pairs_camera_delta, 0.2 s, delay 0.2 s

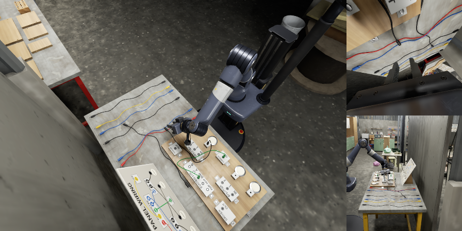R -8 50 1001, -55 -3 84, -78 39 -50, 31. Base. Camera 1008, 3 -50 -87

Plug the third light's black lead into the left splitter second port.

position x=-22 y=+23 z=+62 rotation rx=+10.3 ry=+4.0 rz=-7.6 | base forward=+0 left=+0 turn_left=+0.0
